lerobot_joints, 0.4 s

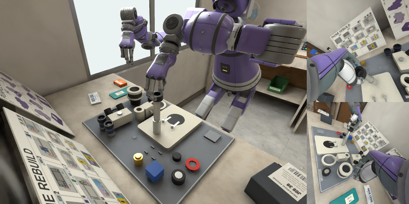R joints 63 67 2 117 91 -92 -7, 446 -310 217, 0 0 -100, 76 65 0, 4, tips 15 37 125, 24 56 125, 6 57 125, -10 40 66. L joints 135 18 -91 95 66 -94 90, 572 -1 212, -2 1 -100, -97 -25 2, 35, tips 15 -21 124, 24 -70 125, 6 -71 125, -10 -42 56. Torso joints 341. Base. Camera 932 361 514, -58 -60 -55, -72 69 -1
{"right_j1.pos": 62.6, "right_j2.pos": 67.5, "right_j3.pos": 1.5, "right_j4.pos": 116.8, "right_j5.pos": 90.9, "right_j6.pos": -91.5, "right_j7.pos": -7.2, "right_grip.pos": 4, "right_thumb_x.pos": 14.7, "right_thumb_y.pos": 37.3, "right_thumb_z.pos": 124.6, "right_index_x.pos": 23.8, "right_index_y.pos": 55.8, "right_index_z.pos": 125.0, "right_middle_x.pos": 6.3, "right_middle_y.pos": 56.6, "right_middle_z.pos": 125.4, "right_ring_x.pos": -10.0, "right_ring_y.pos": 40.2, "right_ring_z.pos": 65.9, "left_j1.pos": 135.0, "left_j2.pos": 17.7, "left_j3.pos": -90.6, "left_j4.pos": 94.8, "left_j5.pos": 66.2, "left_j6.pos": -93.6, "left_j7.pos": 89.5, "left_grip.pos": 36, "left_thumb_x.pos": 14.8, "left_thumb_y.pos": -21.1, "left_thumb_z.pos": 124.4, "left_index_x.pos": 24.0, "left_index_y.pos": -70.1, "left_index_z.pos": 125.1, "left_middle_x.pos": 6.5, "left_middle_y.pos": -71.1, "left_middle_z.pos": 125.1, "left_ring_x.pos": -10.3, "left_ring_y.pos": -42.1, "left_ring_z.pos": 56.0, "t1.pos": 341.0, "forward.pos": 0.0, "left.pos": 0.0, "turn_left.pos": 0.0}

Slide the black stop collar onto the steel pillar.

{"right_j1.pos": 62.5, "right_j2.pos": 67.5, "right_j3.pos": 1.6, "right_j4.pos": 116.8, "right_j5.pos": 90.9, "right_j6.pos": -91.5, "right_j7.pos": -7.2, "right_grip.pos": 5, "right_thumb_x.pos": 14.6, "right_thumb_y.pos": 37.0, "right_thumb_z.pos": 123.9, "right_index_x.pos": 23.8, "right_index_y.pos": 56.0, "right_index_z.pos": 125.1, "right_middle_x.pos": 6.3, "right_middle_y.pos": 56.7, "right_middle_z.pos": 124.9, "right_ring_x.pos": -10.0, "right_ring_y.pos": 40.2, "right_ring_z.pos": 66.0, "left_j1.pos": 134.4, "left_j2.pos": 17.8, "left_j3.pos": -90.8, "left_j4.pos": 95.1, "left_j5.pos": 65.6, "left_j6.pos": -93.3, "left_j7.pos": 90.0, "left_grip.pos": 21, "left_thumb_x.pos": 15.9, "left_thumb_y.pos": -37.3, "left_thumb_z.pos": 120.9, "left_index_x.pos": 22.7, "left_index_y.pos": -62.0, "left_index_z.pos": 123.3, "left_middle_x.pos": 6.3, "left_middle_y.pos": -63.3, "left_middle_z.pos": 122.9, "left_ring_x.pos": -10.3, "left_ring_y.pos": -42.1, "left_ring_z.pos": 56.0, "t1.pos": 341.0, "forward.pos": 0.0, "left.pos": -0.1, "turn_left.pos": 0.0}
